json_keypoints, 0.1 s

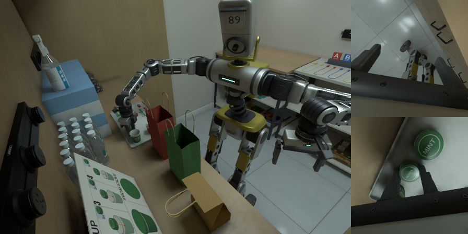R 516 -352 924, 0 0 -100, -82 -58 0, 38. L 291 395 1072, 0 0 -100, 50 -87 0, 110. Base. Camera 818 458 1574, -50 -65 -57, -74 66 -9
{"right": {"points": [516.1, -352.0, 1043.9, 539.9, -335.3, 923.9, 492.6, -368.6, 923.8]}, "left": {"points": [290.8, 395.6, 1192.0, 323.6, 339.2, 1072.2, 258.7, 451.8, 1071.9]}, "base": [0.0, 0.0, 0.000]}

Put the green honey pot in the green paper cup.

{"right": {"points": [516.1, -351.9, 1057.9, 538.5, -336.3, 937.9, 494.0, -367.6, 937.8]}}
